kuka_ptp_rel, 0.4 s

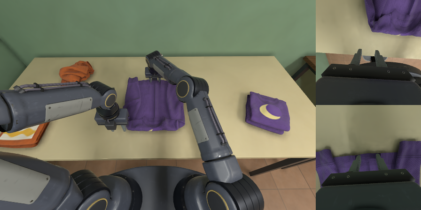R joints -17 82 9 29 -38 62 31, 718 19 21, 30 0 -95, 0 -100 0, 45. L joints -32 7 -16 128 -22 52 31, 312 168 135, 1 0 -100, 0 -100 0, 40. Torso joints 475. Base. Head 0 54. Camera 45 1 679, 58 0 -81, 0 -100 0

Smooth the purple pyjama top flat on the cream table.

R: PTP_REL {A1 0.44, A2 -10.40, A3 0.34, A4 12.97, A5 1.54, A6 1.48, A7 1.82}
R: GRIP(34.7)
L: PTP_REL {A1 2.41, A2 10.75, A3 0.44, A4 -8.92, A5 3.06, A6 -2.08, A7 -3.02}
L: GRIP(33.6)
